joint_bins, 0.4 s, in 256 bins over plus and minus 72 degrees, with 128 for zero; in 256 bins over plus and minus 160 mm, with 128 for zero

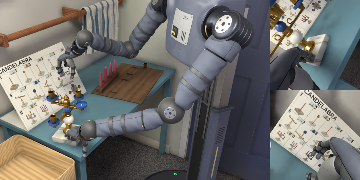R joints 16 28 -14 112 -1 -103 61, 509 -337 246, 0 1 -100, 65 -76 0, 40, tips 15 19 124, 24 74 125, 6 74 126, -10 40 66, -21 39 59. L joints 33 -1 -41 45 68 -48 -80, 533 -67 32, 12 -16 -98, -10 98 -17, 96, tips 15 12 123, 21 -106 124, 4 -106 125, -13 -107 122, -28 -104 102. Torso joints 847. Base. Camera 735 935 882, -36 -79 -49, -91 40 3

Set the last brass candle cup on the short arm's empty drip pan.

91 142 157 143 139 141 129 106 128 128 128 128 128 128 128 128 128 128 128 128 128 128 128 128 128 128 128 128 128 128 255 128 128 128 128 128 128 128 128 128 128 128 128 128 128 128 128 128 128 128
